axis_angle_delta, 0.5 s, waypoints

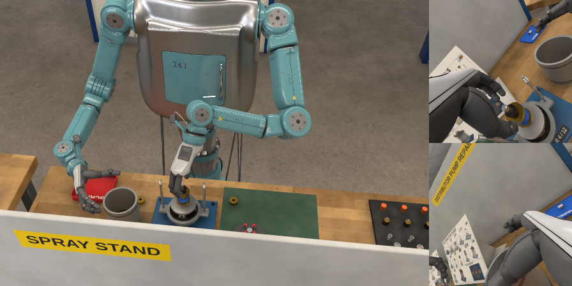R 463 -208 148, 15 99 -4, 99 -15 0, 96, tips 15 -21 118, 21 115 119, 4 115 120. L 430 8 172, 0 0 -100, -97 24 0, 52, tips 15 -14 124, 24 -81 125, 6 -80 125. Base. Camera 1250 199 1190, -70 -8 -71, -12 99 1

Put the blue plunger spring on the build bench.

right position: 0.0 0.0 0.0; rotation: 0.21 -0.66 0.72 0.2; thumb: 0.1 0.0 0.0; index: 0.0 0.0 0.0; middle: 0.0 0.0 0.0
left position: -0.1 -0.1 -4.3; rotation: 0.65 0.07 -0.76 0.2; gripper: 4.4; thumb: 0.0 -0.5 0.0; index: 0.0 0.5 0.0; middle: 0.0 0.5 0.0
base: 0.0 0.0 0.0
